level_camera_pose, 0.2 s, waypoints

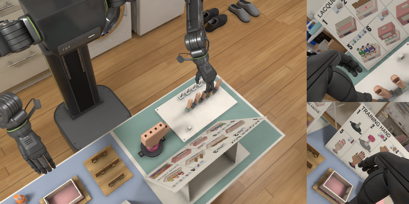R -310 835 318, 0 100 0, 62 0 -78, 81, tips 13 -10 103, 18 89 104, 3 90 105, -11 90 102, -24 88 86. L 241 921 662, 1 100 0, -62 0 79, 42, tips 13 -12 105, 20 -66 106, 6 -66 106, -8 -34 55, -18 -33 50. Base. Camera 1880, 3 85 53, 100 -4 0
R423709329500600500562500422081t500500500i500500500m500500500r500500500l500500500 L560730416501600500438500579042t500500500i500500500m500500500r500500500l500500500 B500500500

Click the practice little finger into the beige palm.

L567740422501600500438500578042i500501500m500501500
